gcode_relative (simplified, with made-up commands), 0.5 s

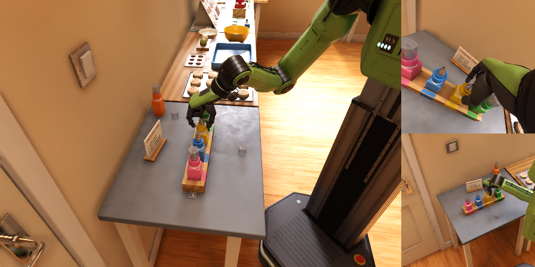R 459 -319 119, 0 0 -100, 76 -65 0, 24, tips 11 19 124, 19 71 125, 7 45 71, -11 42 62. Base. Camera 794 265 657, -38 -66 -65, -86 51 -2

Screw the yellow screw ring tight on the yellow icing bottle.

G91 G1 X0.1 Y-0.2 Z-0.9 A0.0 B0.0 C0.0 S0.0
M100 (thumb) 2.9 22.0 -1.0
M100 (index) 0.2 -22.0 -4.4
